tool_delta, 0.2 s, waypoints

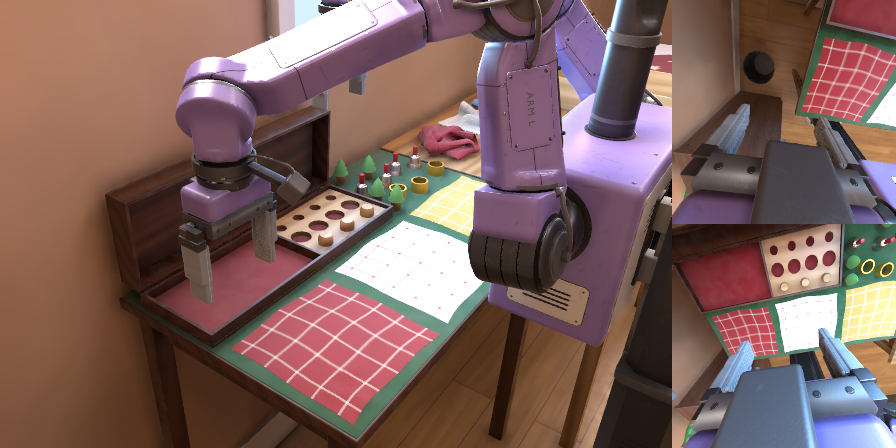R 7 348 1034, 0 100 0, 61 0 79, 94. L -120 425 611, 0 100 0, 61 0 79, 94. Base. Camera 692, 0 51 86, 100 0 0

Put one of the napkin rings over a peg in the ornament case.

R501510506500500500460 L500500500 B500500500
